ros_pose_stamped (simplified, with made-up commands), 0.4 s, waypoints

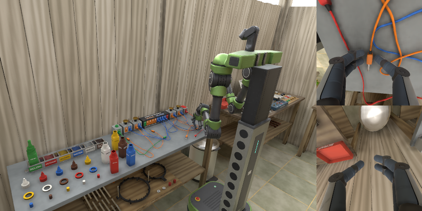R 483 -461 270, 43 -11 -90, 19 98 -3, 23, tips 0 -21 146, 12 19 147, -12 19 147. L 365 12 21, -6 -8 -99, 100 -7 -6, 22, tips 0 20 146, 12 -19 147, -12 -19 146. Base. Camera -673 1376 902, 71 -60 -38, -63 -78 5
right_pose: {position: {x: 0.4830, y: -0.4609, z: 0.2701}, orientation: {x: 0.092, y: 0.970, z: -0.034, w: 0.223}}
right_gripper: {position: 0.0226}
right_thumb: {thumb_x: 0.0000, thumb_y: -0.0206, thumb_z: 0.1457}
right_index: {index_x: 0.0115, index_y: 0.0192, index_z: 0.1466}
right_middle: {middle_x: -0.0115, middle_y: 0.0192, middle_z: 0.1466}
left_pose: {position: {x: 0.3648, y: 0.0124, z: 0.0205}, orientation: {x: 0.731, y: 0.681, z: -0.051, w: 0.008}}
left_gripper: {position: 0.0225}
left_thumb: {thumb_x: 0.0000, thumb_y: 0.0204, thumb_z: 0.1457}
left_index: {index_x: 0.0115, index_y: -0.0190, index_z: 0.1468}
left_middle: {middle_x: -0.0115, middle_y: -0.0193, middle_z: 0.1463}
base: {forward: 0.0000, left: 0.0000, turn_left: 0.000}

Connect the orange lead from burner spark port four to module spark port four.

right_pose: {position: {x: 0.4829, y: -0.4607, z: 0.2701}, orientation: {x: 0.092, y: 0.970, z: -0.035, w: 0.223}}
right_gripper: {position: 0.0229}
right_thumb: {thumb_x: 0.0000, thumb_y: -0.0206, thumb_z: 0.1456}
right_index: {index_x: 0.0115, index_y: 0.0198, index_z: 0.1468}
right_middle: {middle_x: -0.0115, middle_y: 0.0194, middle_z: 0.1470}
left_pose: {position: {x: 0.3643, y: 0.0139, z: 0.0156}, orientation: {x: 0.730, y: 0.681, z: -0.050, w: 0.010}}
left_gripper: {position: 0.0223}
left_thumb: {thumb_x: 0.0000, thumb_y: 0.0202, thumb_z: 0.1457}
left_index: {index_x: 0.0115, index_y: -0.0198, index_z: 0.1467}
left_middle: {middle_x: -0.0115, middle_y: -0.0200, middle_z: 0.1466}
base: {forward: 0.0002, left: 0.0000, turn_left: 0.000}
